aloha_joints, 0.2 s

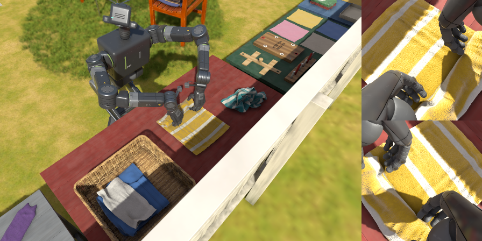R joints 111 26 -105 79 109 -73 34, 527 -75 837, -59 0 -81, 76 34 -55, 40, tips 15 20 124, 21 74 126, 3 76 125, -13 73 122, -28 77 110. L joints 116 23 -115 77 118 -67 30, 534 77 835, -58 0 -81, -76 34 55, 40, tips 15 -19 124, 22 -74 126, 3 -75 126, -13 -75 122, -29 -76 110. Torso joints 172. Base. Camera 1171 -699 1951, -42 45 -79, 72 69 2
[2.032, 0.403, -2.014, 1.351, 2.055, -1.170, 0.518, 0.42, 0.015, -0.019, 0.124, 0.022, -0.074, 0.126, 0.003, -0.075, 0.126, -0.013, -0.075, 0.122, -0.029, -0.076, 0.110, 1.930, 0.449, -1.830, 1.387, 1.905, -1.267, 0.588, 0.42, 0.015, 0.020, 0.124, 0.021, 0.074, 0.126, 0.003, 0.076, 0.125, -0.013, 0.073, 0.122, -0.028, 0.077, 0.110, 0.172, 0.000, 0.000, 0.000]

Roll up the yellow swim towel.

[2.104, 0.455, -2.037, 1.505, 1.931, -1.051, 0.626, 0.50, 0.015, -0.015, 0.124, 0.021, -0.079, 0.125, 0.004, -0.079, 0.126, -0.013, -0.078, 0.121, -0.027, -0.080, 0.109, 1.986, 0.502, -1.844, 1.534, 1.780, -1.173, 0.691, 0.50, 0.015, 0.015, 0.124, 0.021, 0.078, 0.125, 0.004, 0.078, 0.125, -0.012, 0.079, 0.121, -0.028, 0.081, 0.109, 0.172, 0.000, 0.000, 0.000]
